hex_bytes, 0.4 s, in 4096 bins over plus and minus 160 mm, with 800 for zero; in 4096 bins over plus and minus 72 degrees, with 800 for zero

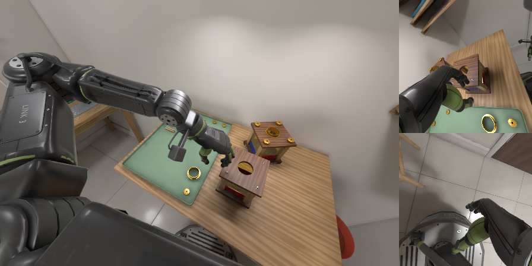R 268 979 -258, -37 77 52, 52 64 -57, 96, tips 15 -12 123, 21 106 124, 4 106 125, -13 107 122, -28 104 102. L 50 378 217, 1 100 -1, -100 1 5, 36, tips 15 -22 124, 23 -72 126, 7 -73 125, -10 -41 66, -21 -39 60. Base. Head 19 48. Camera 1424, 0 74 67, 100 0 0

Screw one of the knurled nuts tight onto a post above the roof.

7FD7FC80080080080000080080080080080080080080080080080080080080080086C9B69517F88079D7A05800800800800800800800800800800800800800800800800800800800800
